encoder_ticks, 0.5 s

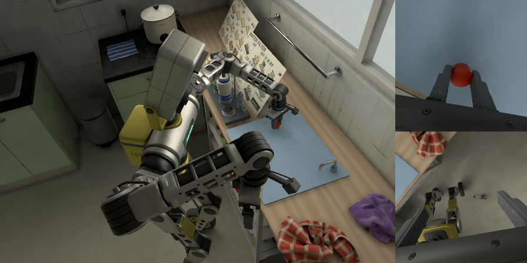R joints -16 138 43 92 -42 102 -147, 368 -270 479, 0 0 -100, 0 -100 0, 110. L joints 48 74 -65 98 -103 75 -12, 394 410 50, 1 0 -100, -59 -81 0, 30. Torso joints 445. Base. Camera 412 -639 1158, -26 63 -74, 96 26 -12
1866,3619,2540,3098,1567,3210,379,110,2594,2889,1305,3165,873,2907,1906,30,445,0,0,2048

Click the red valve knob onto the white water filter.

1866,3619,2540,3097,1567,3210,378,110,2562,3161,1318,3356,994,2852,1947,0,445,0,0,2048
